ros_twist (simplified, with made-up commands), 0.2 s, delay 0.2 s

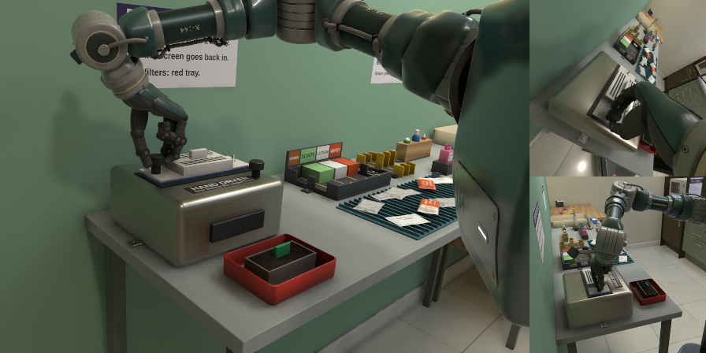R 533 -325 155, -1 -1 -100, -54 -84 1, 20, tips 14 27 124, 24 62 125, 6 61 125, -10 41 56, -22 42 51. Base. Camera 215 378 372, 17 -94 -30, -98 -20 8

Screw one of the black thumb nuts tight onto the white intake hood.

twist: {linear: {x: 0.005, y: 0.002, z: 0.000}, angular: {x: -0.04, y: -0.01, z: -2.10}}
gripper: {position: 0.005}
thumb: {thumb_x: 0.000, thumb_y: 0.000, thumb_z: 0.000}
index: {index_x: 0.000, index_y: 0.000, index_z: 0.000}
middle: {middle_x: 0.000, middle_y: 0.000, middle_z: 0.000}
ring: {ring_x: 0.000, ring_y: 0.000, ring_z: 0.000}
little: {little_x: 0.000, little_y: 0.000, little_z: 0.000}
cmd_vel: {linear: {x: 0.000, y: 0.000}, angular: {z: 0.00}}
